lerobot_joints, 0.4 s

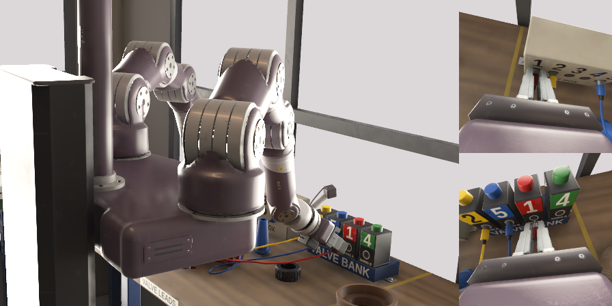R joints -39 63 52 32 66 -32 142, 587 103 73, 81 3 -59, 4 -100 0, 13. L joints 40 69 29 51 109 27 41, 583 502 72, 73 5 -69, 6 -100 0, 13. Torso joints 865. Base. Camera -453 -968 631, 54 81 -23, 83 -55 3
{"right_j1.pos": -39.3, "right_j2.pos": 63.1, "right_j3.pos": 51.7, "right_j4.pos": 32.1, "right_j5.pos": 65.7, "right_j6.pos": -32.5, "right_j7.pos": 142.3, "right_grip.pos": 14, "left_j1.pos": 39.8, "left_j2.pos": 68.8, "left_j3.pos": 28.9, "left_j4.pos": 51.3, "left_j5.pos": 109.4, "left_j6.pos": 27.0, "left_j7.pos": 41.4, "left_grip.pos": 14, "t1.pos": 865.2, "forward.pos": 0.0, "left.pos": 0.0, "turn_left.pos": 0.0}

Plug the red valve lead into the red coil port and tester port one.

{"right_j1.pos": -39.2, "right_j2.pos": 63.4, "right_j3.pos": 51.5, "right_j4.pos": 32.0, "right_j5.pos": 65.7, "right_j6.pos": -32.3, "right_j7.pos": 142.2, "right_grip.pos": 0, "left_j1.pos": 39.3, "left_j2.pos": 70.2, "left_j3.pos": 27.5, "left_j4.pos": 50.1, "left_j5.pos": 108.9, "left_j6.pos": 27.0, "left_j7.pos": 42.5, "left_grip.pos": 0, "t1.pos": 865.3, "forward.pos": 0.2, "left.pos": -0.1, "turn_left.pos": 0.0}
